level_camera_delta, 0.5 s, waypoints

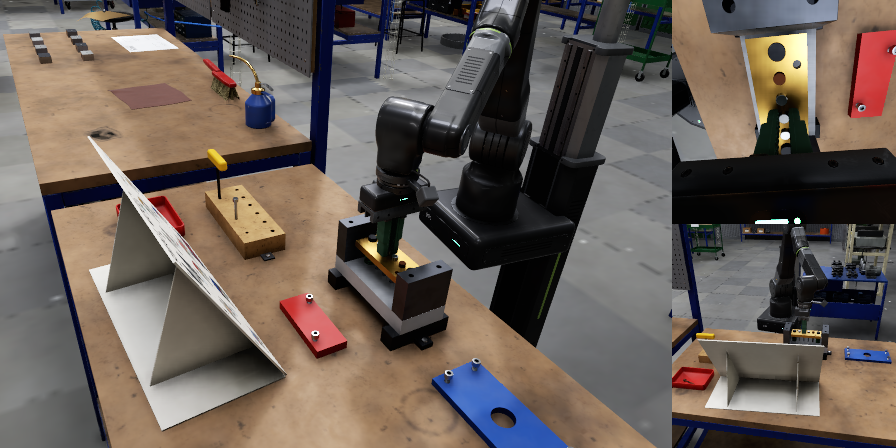R 122 504 779, 0 100 0, -86 0 -50, 11. Base. Camera 624, 3 51 86, 100 -6 0

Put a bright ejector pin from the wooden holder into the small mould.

R500501500500500500511 B500500500
